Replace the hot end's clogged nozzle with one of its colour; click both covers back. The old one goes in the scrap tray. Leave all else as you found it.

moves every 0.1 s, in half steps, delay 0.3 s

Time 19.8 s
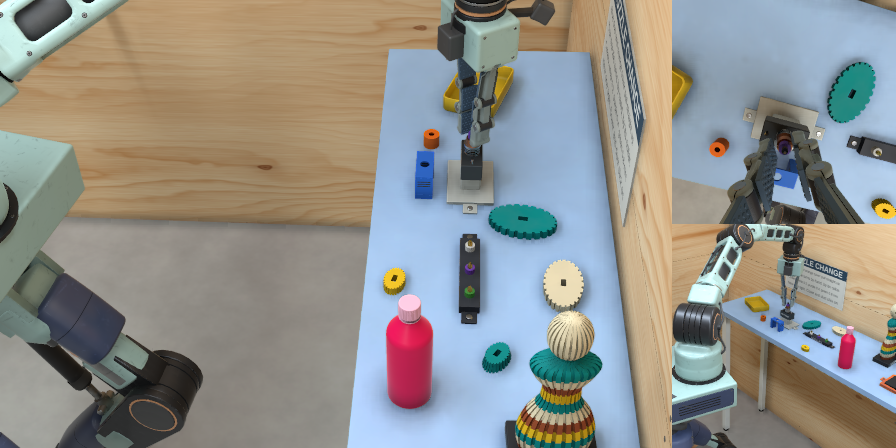C544 R538724531500600500543500410013e452643520

hold
R500500500500492500500
R500500500500454500500
R500500500500412500500
R500498500500392500500
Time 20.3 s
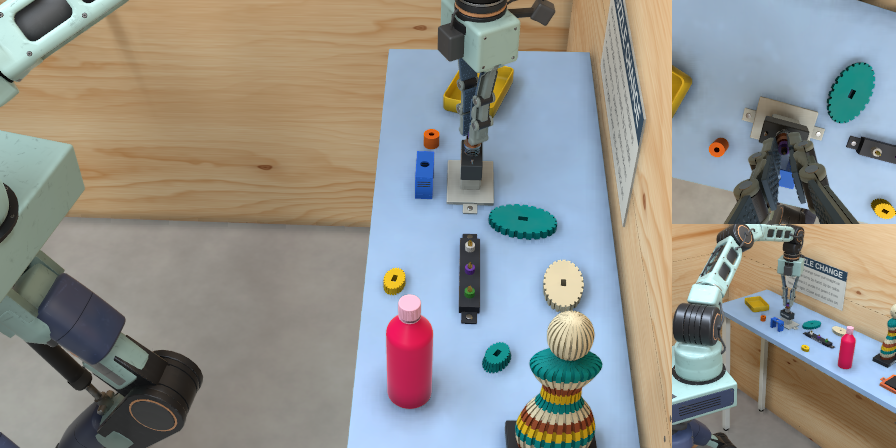C544 R538724531500600500545500411012e452643520

R500498500500390502500
R500498500500390502500
R500498500500390500500
R500498500500390500500e501494492
R502498500500390502500
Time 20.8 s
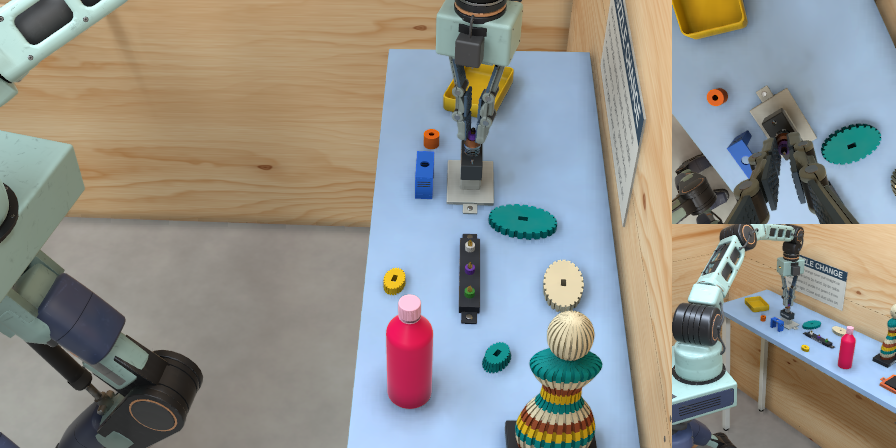C544 R538724531500600500599500483012e452641517

R502498500500390500500
R502498500500390500500
R502498500500390500500
R502498500500390500500
R504498500500388500500
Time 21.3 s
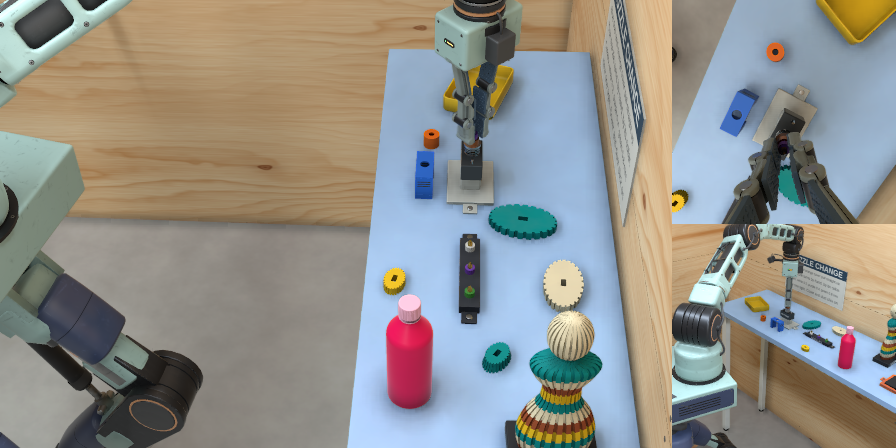C544 R538724531500600500565500576012e453639513

R504498502500388500500
R504498502500390500500
R504498502500390500500
R504498502500388500500
R504498504500388500500
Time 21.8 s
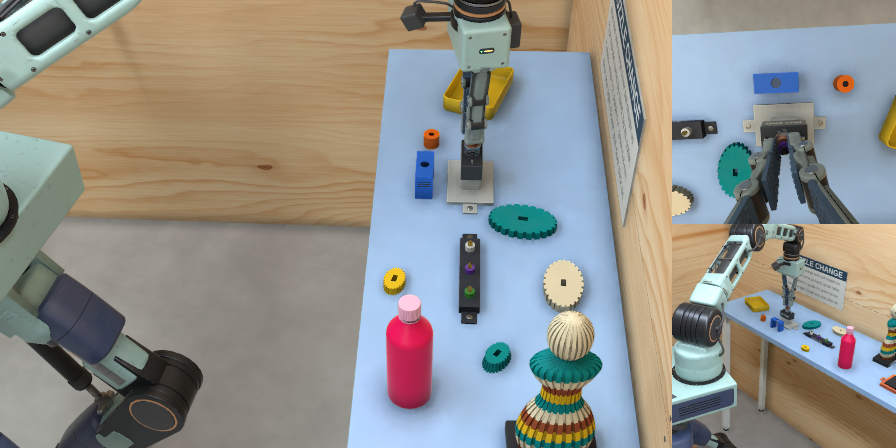C544 R537724531500600500468500595012e454638508

R504498504500390500500e503500490
R502498504500390498500
R502498504502390498500
R502498504502390500500
R502498504500390500500
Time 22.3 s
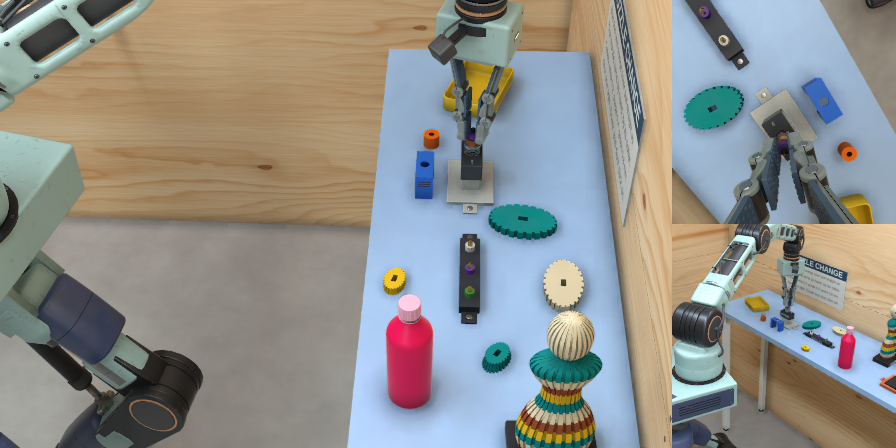C544 R538724530500600499402500520012e456637505

R502496504500390500500
R502496504502388500500
R502494504502388500500
R500492504500388500500
R500492504500396500500
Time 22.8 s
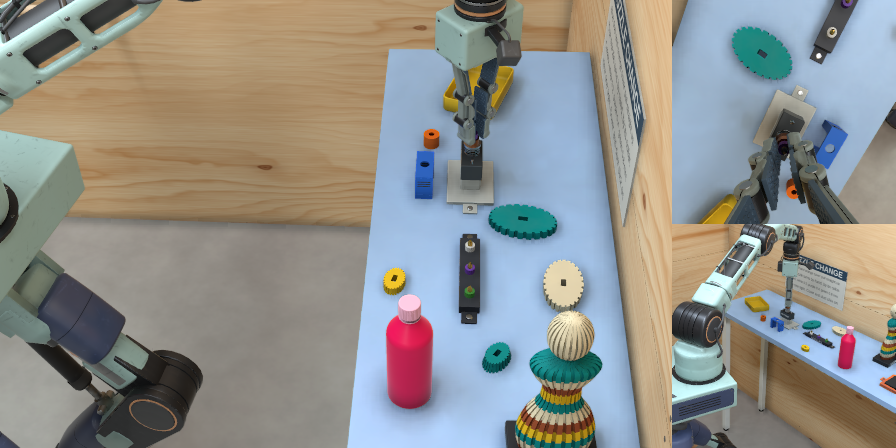C544 R538724530500600500432500426012e457638500

R500492504502434500500
hold
hold
R500492504500500500500
hold
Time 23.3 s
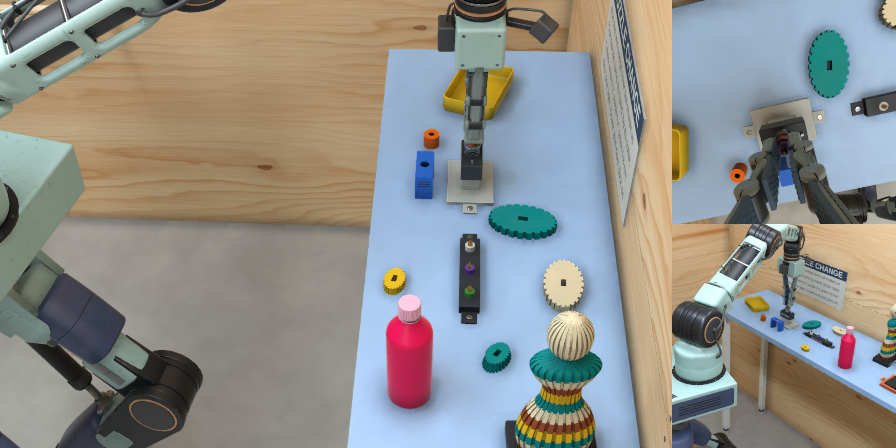C544 R538724531500600500496500400012e458638497

hold
R500494504500502500511
R500498504500510500500
R500502502500548500500e495498516
R500504500500588500500
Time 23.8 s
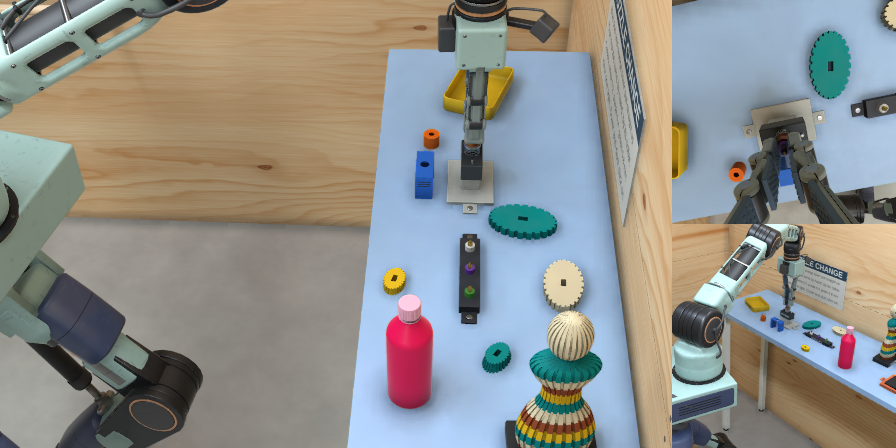C544 R538724531500600500497500400015e458638497

R500500500500608500500
R500500500500610500500
R500500498500610500500
R498500500500610500500
R498500500500612500500
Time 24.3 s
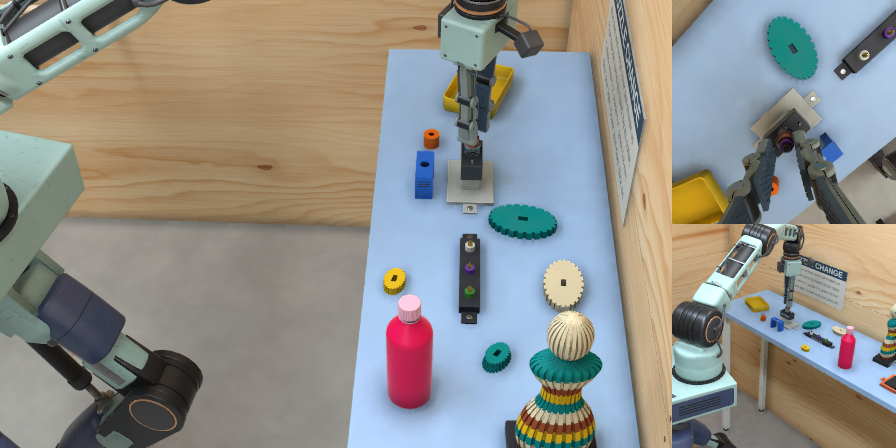C544 R538724531500600500429500430023e457638501

R500502500500614500500
R500500500500612500500
R500500500500610500500
R500500500500610500500
R500500500500610500500
